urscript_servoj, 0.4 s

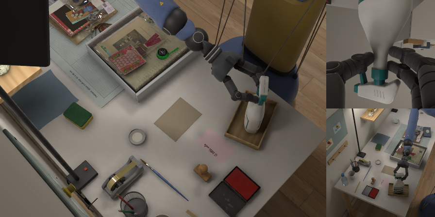R joints 93 21 -125 121 11 -3 -16, 507 283 200, -13 93 -35, -99 -14 -1, 22, tips 0 -22 176, 15 23 178, -15 22 178. Torso joints 703. Camera 1109 531 1317, -28 -34 -90, -72 70 -4
servoj([1.6157, 0.3651, -2.1844, 2.1165, 0.1855, -0.0534, -0.2705])
rq_move(218)
set_thumb([0.000, -0.022, 0.176])
set_index([0.015, 0.023, 0.178])
set_middle([-0.015, 0.022, 0.178])
set_torso([0.703])

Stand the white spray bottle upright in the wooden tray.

servoj([1.6095, 0.3620, -2.1952, 2.1073, 0.2048, -0.0452, -0.2774])
rq_move(242)
set_thumb([0.000, 0.003, 0.165])
set_index([0.015, 0.002, 0.170])
set_middle([-0.015, 0.000, 0.169])
set_torso([0.701])
